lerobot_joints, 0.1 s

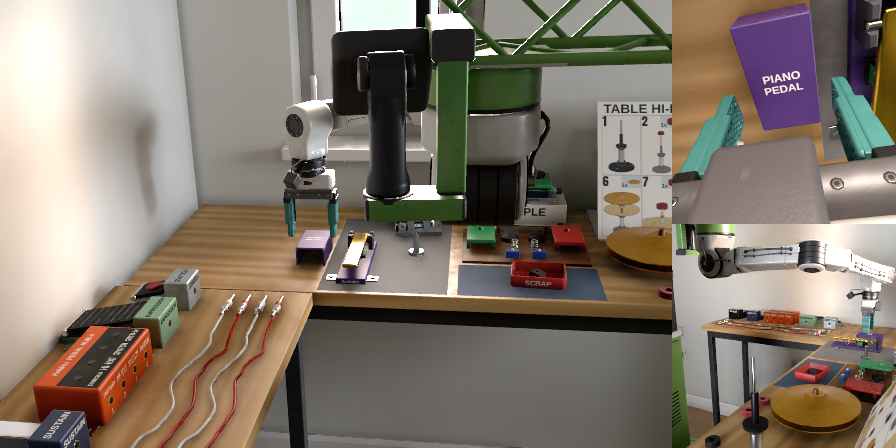R joints 96 95 -109 62 -76 76 -121, 598 -543 64, 0 0 -100, -99 10 0, 75. Torso joints 316. Base. Camera 440 941 633, 7 -93 -35, -100 -6 -4
{"j1.pos": 96.3, "j2.pos": 95.2, "j3.pos": -108.7, "j4.pos": 61.8, "j5.pos": -76.3, "j6.pos": 76.4, "j7.pos": -121.0, "grip.pos": 80, "t1.pos": 315.7, "forward.pos": 0.0, "left.pos": 0.0, "turn_left.pos": 0.0}

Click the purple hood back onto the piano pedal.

{"j1.pos": 96.3, "j2.pos": 95.0, "j3.pos": -108.7, "j4.pos": 61.6, "j5.pos": -76.4, "j6.pos": 76.2, "j7.pos": -121.2, "grip.pos": 80, "t1.pos": 315.6, "forward.pos": 0.1, "left.pos": 0.0, "turn_left.pos": 0.0}
